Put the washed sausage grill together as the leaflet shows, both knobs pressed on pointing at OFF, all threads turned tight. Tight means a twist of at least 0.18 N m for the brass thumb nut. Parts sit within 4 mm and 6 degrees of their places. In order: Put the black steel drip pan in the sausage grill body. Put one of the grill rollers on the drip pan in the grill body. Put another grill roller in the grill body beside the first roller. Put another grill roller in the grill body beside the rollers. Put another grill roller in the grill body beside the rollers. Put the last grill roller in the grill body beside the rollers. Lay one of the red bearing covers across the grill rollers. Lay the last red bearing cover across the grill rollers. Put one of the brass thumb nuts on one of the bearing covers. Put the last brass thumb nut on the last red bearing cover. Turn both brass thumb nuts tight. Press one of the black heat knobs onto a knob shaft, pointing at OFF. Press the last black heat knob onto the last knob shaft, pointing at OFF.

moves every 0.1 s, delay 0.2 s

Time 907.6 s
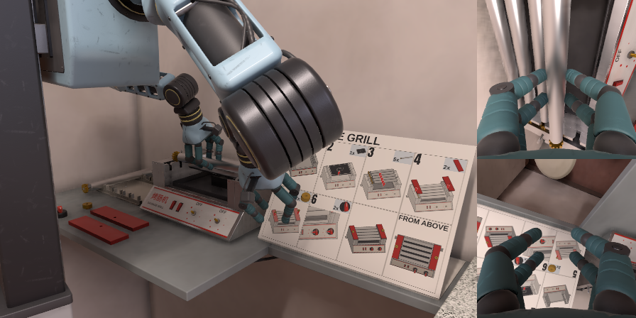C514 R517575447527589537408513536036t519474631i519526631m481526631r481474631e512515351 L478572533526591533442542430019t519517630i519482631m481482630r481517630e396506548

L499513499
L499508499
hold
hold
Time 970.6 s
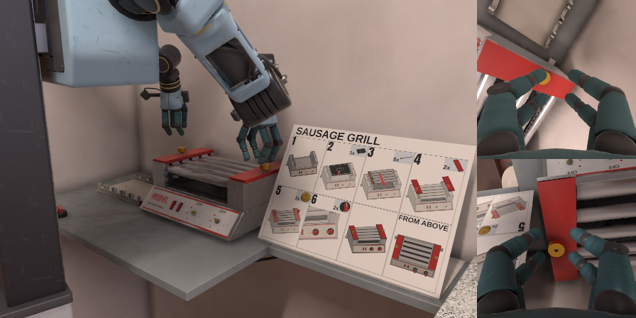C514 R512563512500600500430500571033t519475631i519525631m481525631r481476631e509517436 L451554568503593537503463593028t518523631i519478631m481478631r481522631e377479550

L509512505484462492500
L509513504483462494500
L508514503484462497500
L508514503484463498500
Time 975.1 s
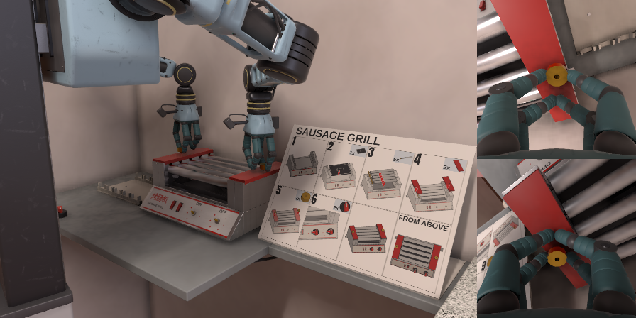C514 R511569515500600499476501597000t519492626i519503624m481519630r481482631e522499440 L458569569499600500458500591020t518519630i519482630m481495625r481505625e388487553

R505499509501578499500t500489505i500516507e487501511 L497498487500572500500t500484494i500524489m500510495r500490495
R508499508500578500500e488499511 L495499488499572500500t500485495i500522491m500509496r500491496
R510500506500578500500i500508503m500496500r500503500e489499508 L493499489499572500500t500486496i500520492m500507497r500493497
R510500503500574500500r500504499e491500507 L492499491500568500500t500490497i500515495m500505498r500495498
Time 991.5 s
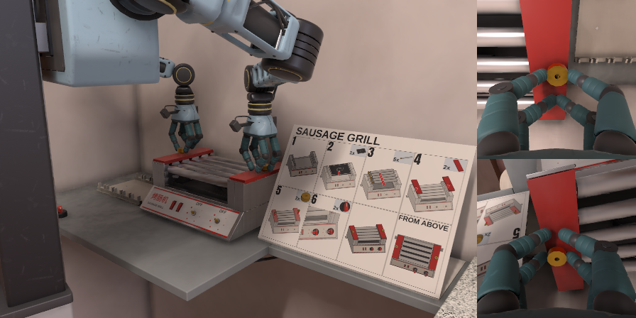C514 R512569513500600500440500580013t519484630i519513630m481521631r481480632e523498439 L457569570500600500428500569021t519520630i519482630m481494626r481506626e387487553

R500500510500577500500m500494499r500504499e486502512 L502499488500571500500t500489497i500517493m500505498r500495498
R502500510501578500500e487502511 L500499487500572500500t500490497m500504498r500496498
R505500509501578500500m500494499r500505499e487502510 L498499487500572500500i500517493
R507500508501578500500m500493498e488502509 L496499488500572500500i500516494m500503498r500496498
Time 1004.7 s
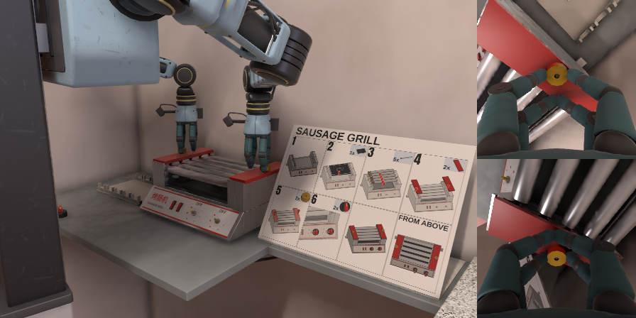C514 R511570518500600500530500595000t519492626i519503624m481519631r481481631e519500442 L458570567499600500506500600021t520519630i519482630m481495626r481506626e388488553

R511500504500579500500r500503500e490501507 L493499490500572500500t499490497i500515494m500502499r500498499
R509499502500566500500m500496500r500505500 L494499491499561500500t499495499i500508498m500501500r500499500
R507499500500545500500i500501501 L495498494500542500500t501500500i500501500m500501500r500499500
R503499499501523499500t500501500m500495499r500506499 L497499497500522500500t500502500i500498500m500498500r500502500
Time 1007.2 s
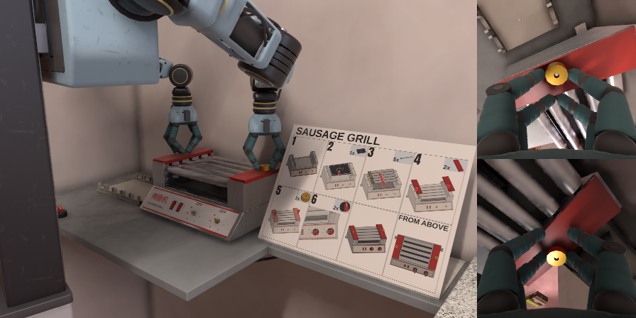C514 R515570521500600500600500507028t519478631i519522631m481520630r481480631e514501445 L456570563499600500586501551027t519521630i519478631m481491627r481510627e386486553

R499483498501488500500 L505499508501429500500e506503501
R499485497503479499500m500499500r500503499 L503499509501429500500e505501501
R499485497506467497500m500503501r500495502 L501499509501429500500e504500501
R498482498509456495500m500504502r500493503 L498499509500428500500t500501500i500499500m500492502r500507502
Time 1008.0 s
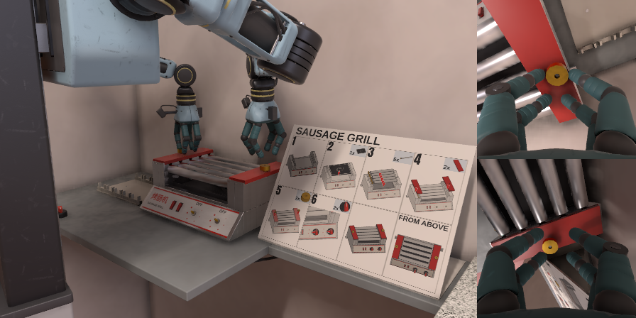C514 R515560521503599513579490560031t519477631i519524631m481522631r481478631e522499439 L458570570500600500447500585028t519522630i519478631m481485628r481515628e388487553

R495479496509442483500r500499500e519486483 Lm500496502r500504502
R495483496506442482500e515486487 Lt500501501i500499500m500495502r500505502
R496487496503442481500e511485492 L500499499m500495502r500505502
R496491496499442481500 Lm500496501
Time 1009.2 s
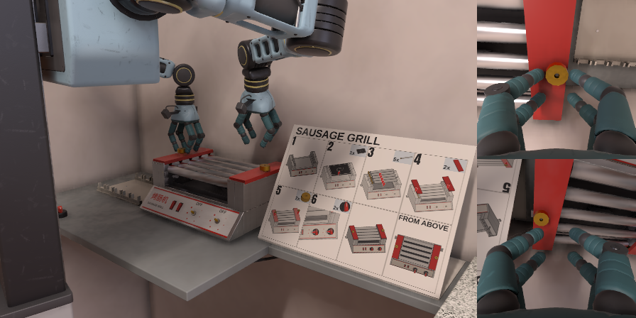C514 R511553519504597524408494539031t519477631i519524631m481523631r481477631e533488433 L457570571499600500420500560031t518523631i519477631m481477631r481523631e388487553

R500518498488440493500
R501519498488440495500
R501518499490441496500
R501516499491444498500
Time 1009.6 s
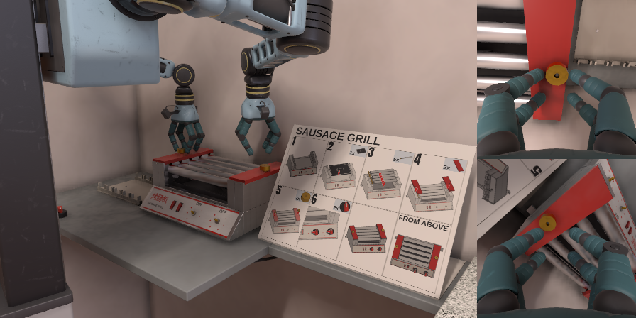C514 R511559518501599511404504472031t519477631i519524631m481523631r481477631e528487438 L457570571499600500420500560031t518523631i519477631m481477631r481523631e388487553

R501513499494452499500
R500511499496463499500
R500513498498477499500e490504508
R500516498e491505506
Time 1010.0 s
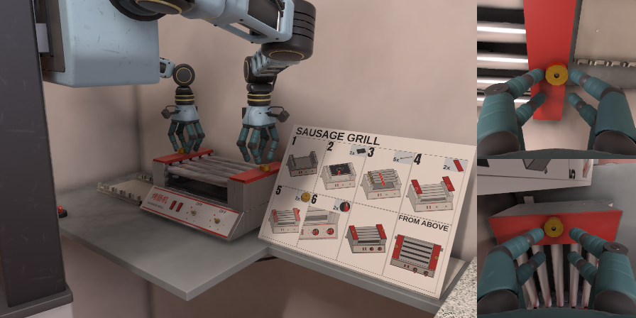C514 R512565519499600501437500422031t519477631i519524631m481523631r481477631e522490444 L457570571499600500420500560031t518523631i519477631m481477631r481523631e388487553

R500512498
hold
hold
hold
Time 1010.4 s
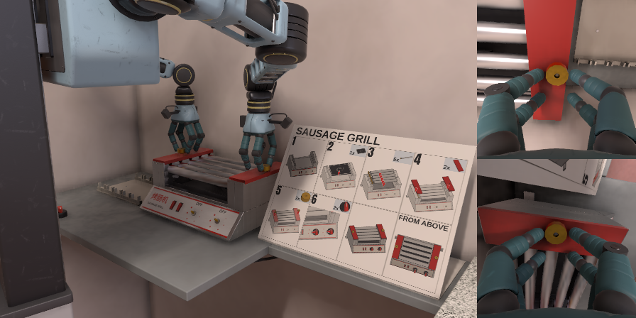C514 R512569518500600500449500414031t519477631i519524631m481523631r481477631e519491445 L457570571499600500420500560031t518523631i519477631m481477631r481523631e388488553

hold
Rt500504500i500495500m500495500r500505500 Lt500495500i500504500m500504500r500495500
R499500499
Rt500504500i500495500m500495500 Lt500495500i500504500m500504500
Rt500499500i500498500m500495500r500505500 Lt501500500i500504500m500504500r500495500
Rt500499500i500500499m500495500r500505500 Li500499500m500504500r500495500
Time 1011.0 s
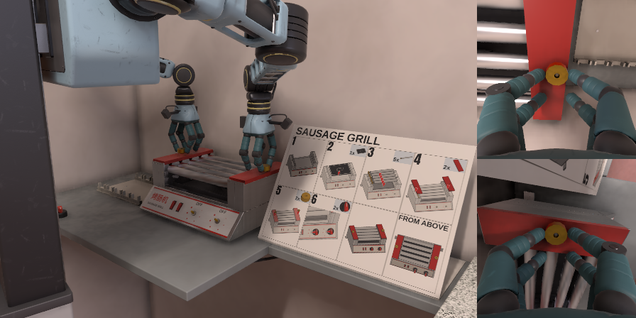C514 R512570519500600500449500414026t519479631i519521631m481521631r481479631e519491445 L457570571499600500420500560026t518521631i519479631m481479631r481520631e388487553

Rt500507498i500488497m500490497r500510497 Lm500504500
Rt500522491i500468484m500471484r500528485 Lt500484494i500520492m500519492r500481492
Rt500533481i500454467m500459467r500541468 Lt500471485i500540477m500535477r500465477
Rt500535479i500452461m500463467r500537468 Lt499463477i500549462m500543463r500458463
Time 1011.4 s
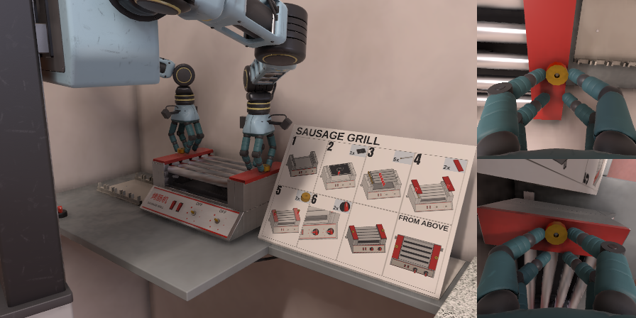C514 R512570519500600500449500414025t519479631i519520631m481515631r481485631e519492446 L457570571499600500420500560026t519521632i519479631m481484631r481515631e388488553

Rt500535479i500451460m500466470 Lm500534470r500466469
Rt500534480 Lt500465479
hold
R500498498501501500500 L500498498500501500500i500548462
R500498498501503500500 L500498497500503500500
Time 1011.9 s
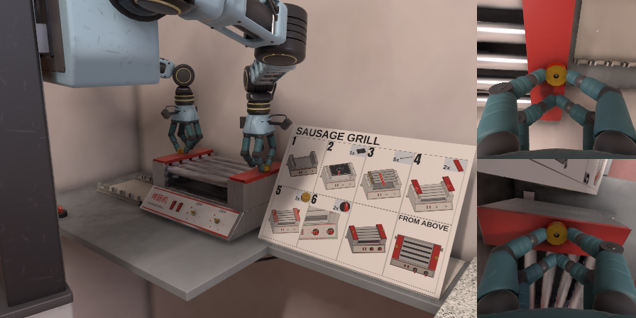C514 R512570519500600500449500414020t519482630i519518631m481504626r481495626e519492446 L457570571500600500420500560020t518517630i519482630m481495626r481504626e387487553

R500498499501508500500 L501498497500507500500
R501498500500517500500 L501498496500512500500
R502498501500525500500 L502498495500518500500
R503498502500532500500 L502498495500523500500
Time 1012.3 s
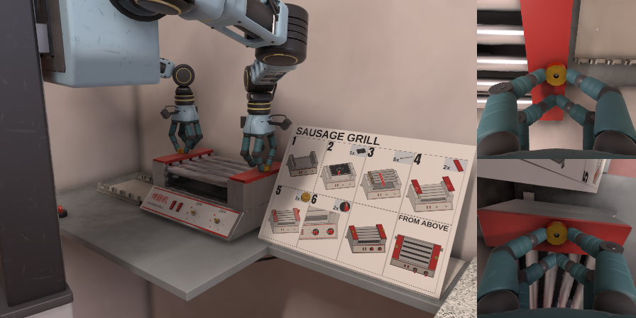C514 R512570519500600500445500417020t519482630i519518631m481504626r481495626e519492445 L457570571500600500423500564019t519517630i519482630m481495626r481504626e387487553

R504498502500535500500 L502498495500521500500
R504498502500536499500 L501498495501514500500
R504498501501531499500
R502498500501520499500
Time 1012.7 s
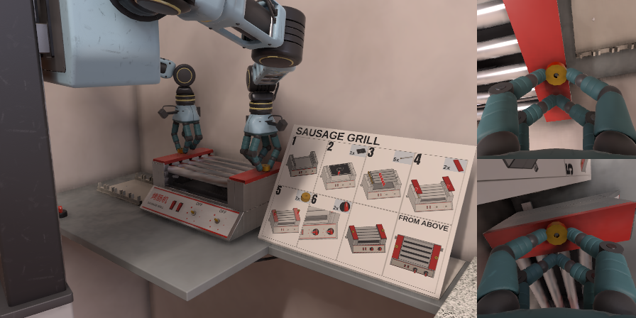C514 R513570520499600499420499440020t518482630i519518631m481504626r481495626e518492446 L458570570500600500438500579019t520517630i519482630m481495626r481504626e388488553

hold
hold
hold
hold
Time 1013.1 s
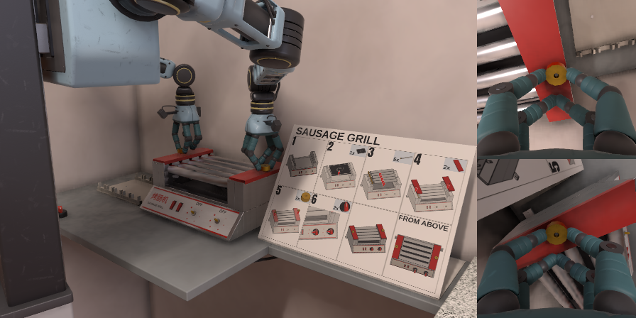C514 R514570521500600500409500459020t517482630i519518631m481504626r481495626e517493446 L458570570500600500441500581019t520518630i519482630m481495626r481504626e388488553

R502499496500507500500
R503498496500512500500 L499498497500502501500
R504498496500517500500e497497503 Li500548461
R503498496500517499500
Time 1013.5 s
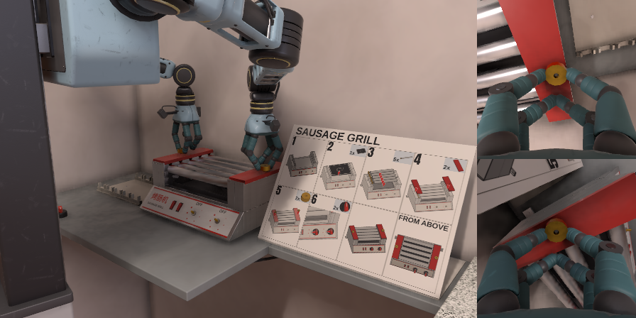C514 R514570522500600500407500462019t518483630i519518631m481504626r481495626e517493447 L458570570500600500441500580019t520517630i519482630m481495626r481504626e388488553

R503498495500513499500
hold
hold
hold
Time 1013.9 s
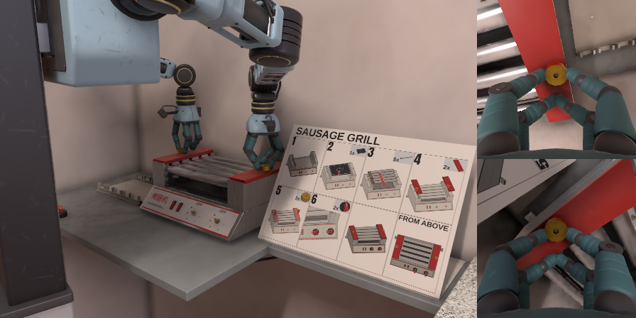C514 R514570522500600501402500478018t517483630i519517631m481504626r481495626e517492447 L458570570500600500441500581019t520517630i519482630m481495626r481504626e388488553

hold
R499498496500500500500
hold
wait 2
R499499497500500500500
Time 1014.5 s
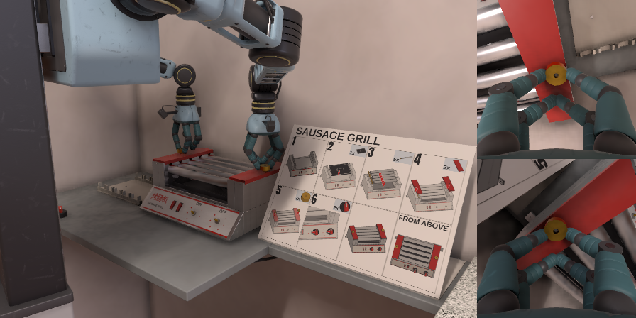C514 R514570522499600501402500479018t517483630i519517630m481504626r481495626e517492447 L458570570500600500441500581019t520517630i519482630m481495626r481504626e388488553

Lt498466480i501548461
R499498496m500467470r500533470
Rm500468470r500532470 Lm500532471r500468470
Rt501533481i500453460
Rm500469470r500531470 L500498497i500548460m500531471r500469470
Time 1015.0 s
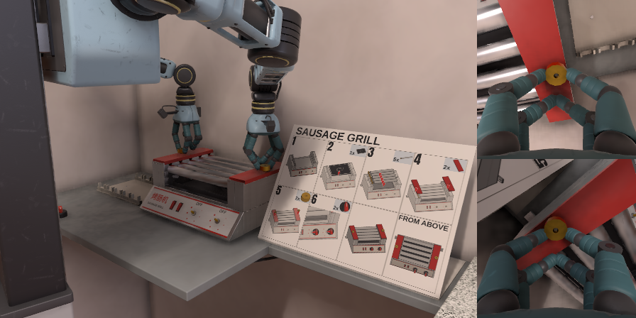C514 R514570522499600501402499478017t518483630i519516630m481504626r481495626e516492447 L458570570500600500441500581019t520517630i519482630m481495626r481504626e388488553

Ri500456462r500530471 Lm500530471r500470470
Rm500471470 Lm500529471r500471470
Rt500518492i500474485m500486488r500515488 Lt499481492i500529485m500514488r500485488
Rt500501500i500499500m500506501r500495501 Lt500499500i500499500m500494501r500505501
Rt500498500i500502500m500508501r500492501 Lt500502500i500498500m500492502r500508502
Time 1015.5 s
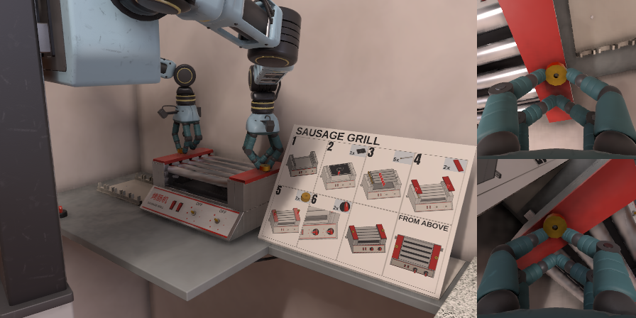C514 R514570523499600501402499479014t519483629i519513630m481504625r481495625e516492447 L458570570499600500441500581019t520517630i519482630m481495625r481504625e388488553

Rt500496500i500503500m500510502r500490502 Lt500504500i500496500m500490502r500510502
Rt500495500i500506500m500514503r500487503 Lt499505500i500495500m500487503r500515503
Rt500494500i500507500m500513504r500487504 Lt499506500i500495500m500487504r500514504
Rt501494501i500507500m500511504r500489504 Lt499505500i500498500m500489504r500512504
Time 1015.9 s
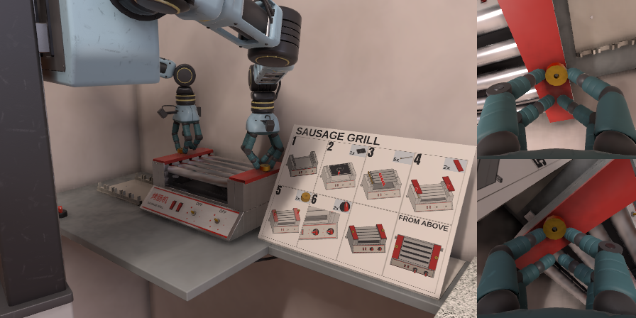C514 R514570522499600501402499479023t518479630i519518631m481511625r481489626e517492447 L458570570499600500442500581026t520521630i519479631m481489626r481510626e388488553

Rt500498501i500504500m500507503r500492503 Lt499501500m500493503
Rt500501500m500504502 Lt499499501m500496502
Rt500503500r500498501
Rt500502500
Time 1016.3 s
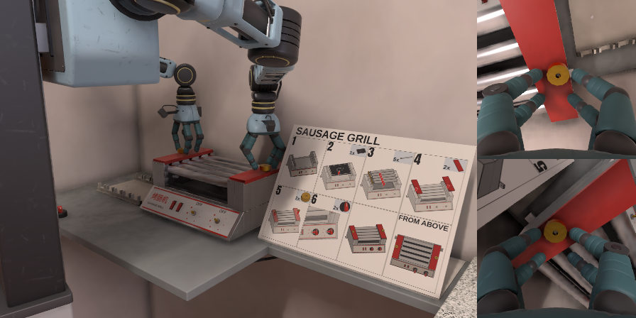C514 R514570522499600501402499479036t519473631i519525631m481524630r481476630e516492447 L458570570499600500442500582035t519526630i519475631m481476630r481524630e388488553

hold
Lm500501501r500500501
Rm500499500r500501500
R500498498 L499498499m500501500
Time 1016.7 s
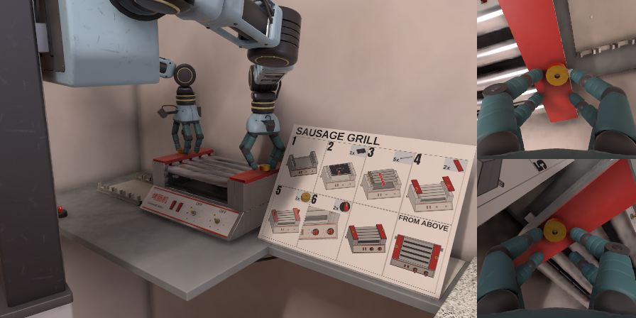C514 R514570522499600501402499479033t519475631i519525631m481526631r481474631e516492447 L458570570499600500442500582034t518525631i519475631m481474631r481526631e388488553

R500489497500501499500 L499489499m500501500r500499500
R501477495500500499500 L498479498501502500500
R501464494502495498500 L494474493503509502500
R500455492504489497500 L486475486505516506500
R499445486506481496500 L472483475507525510500
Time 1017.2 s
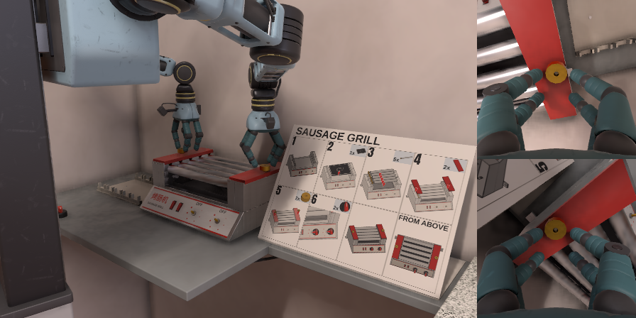C514 R514567522500600501402500479033t519475631i519525631m481525631r481475631e518491447 L458567570499600500442500582033t518525631i519475631m481475631r481525631e387487553

R500439477508474494500e536465470 L458493464508532514500t500494500i500505501m500505500r500495500
R503444461510471491500 L446504455506536517500i500509501
R507455446512471488500 L440511450505537520500t500494500i500504500m500505500r500495500
R513475434514474485500 L437517448502536521500t500495500i500506500m500505500r500495500
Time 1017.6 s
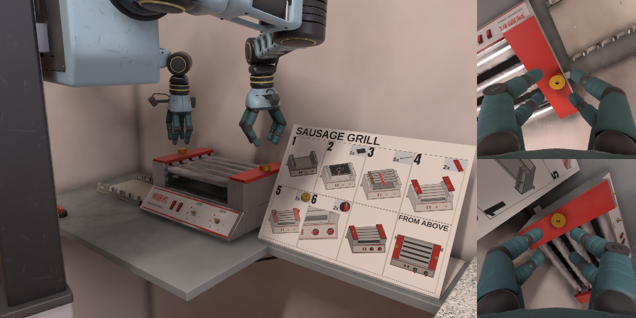C514 R515550518504600507408506462033t519476631i519525631m481525631r481475631e528482440 L450561564491599508464489593032t518524631i519476631m481476631r481525631e382483552

R519494429516478483500 L436520449500536522500m500505500r500495500
R525513434517483482500 L434523452499535522500t500495498i500508498m500507498r500494498
R527525445517486482500 L432525455499534521500t500487495i500519492m500518493r500482493
R523529462514489485500 L429526461499533519500t501500500i500501500m500501500r500499500
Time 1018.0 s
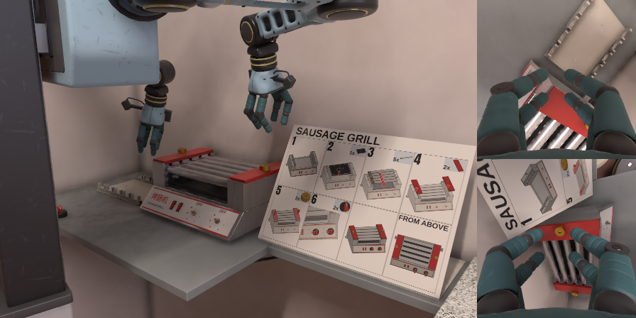C514 R520539500515595527426529439033t519476631i519525631m481525631r481475631e543474417 L430566547475595519508482598018t518517631i519483631m481482631r481518631e376481549

R516526477510492489500 L428527466500532518500t500503502i500496502
R508517488506495493500 L425527472502531516500
R503509495 L424528478505529514500t500503501
R500503498 L425528484507528513500
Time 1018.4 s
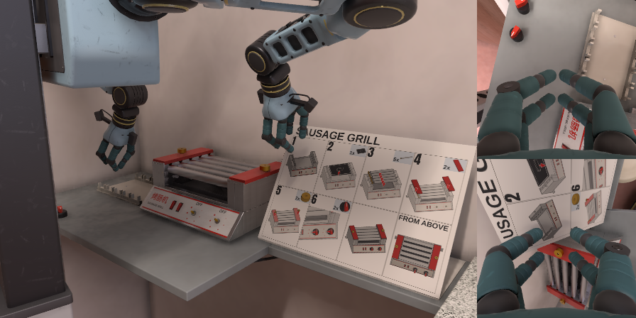C514 R529547486526585546442552437033t519476631i519525631m481525631r481475631e547478395 L408574533464588530548490587007t519513630i519490629m481489629r481512629e373482547

L430528488507527512500
L445526493506523511500i500499500
L461523498505518510500e505525495
L479515500503511507500
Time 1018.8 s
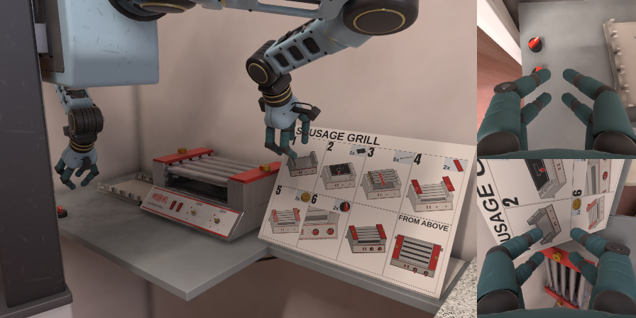C514 R529550485527583549445555437033t519476631i519525631m481525631r481475631e546480393 L383584527463580548575495566014t519516631i519485631m481485631r481515631e370487545

hold
hold
L499500499
hold
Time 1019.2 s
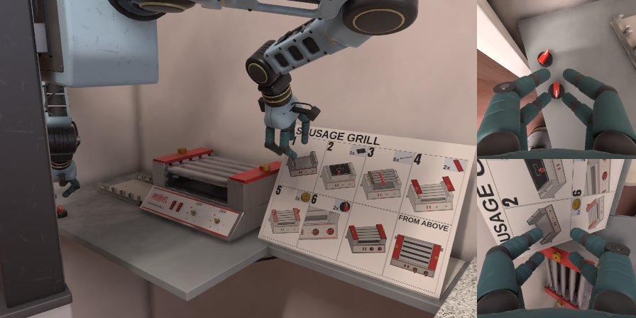C514 R530550485527583549444555437033t519476631i519525631m481525631r481475631e546480393 L373590527465574557585500553015t519516631i519484631m481485631r481515631e372493543

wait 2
L498512504500499500500
L496524508
L495529510
L495524508500499500500
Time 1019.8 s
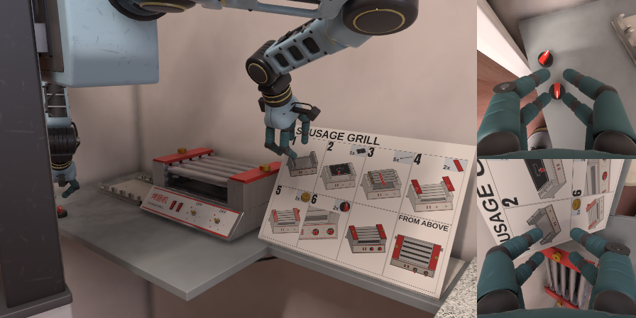C514 R530550485527583549444555437033t519476631i519525631m481525631r481475631e546480393 L373591527464574557585500553015t519516631i519484631m481485631r481515631e372494543

L496515505
hold
hold
Lt500495500i500506500m500505500r500496500
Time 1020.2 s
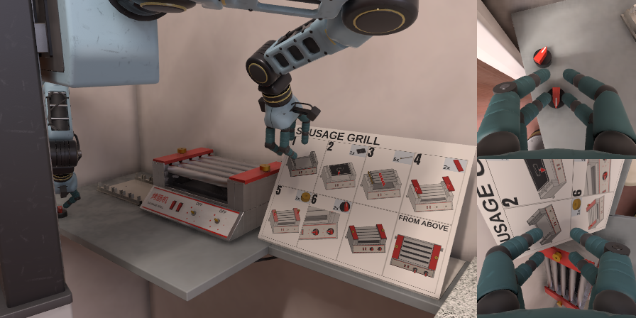C514 R530550485527583548444555437033t519476631i519525631m481525631r481475631e546480393 L371599530464574556584500554015t519516631i519484631m481485631r481515631e374498543

hold
Lt500494500r500496500
Lt500494500i500506500r500496500
Lt500494500i500506500m500499500r500501500
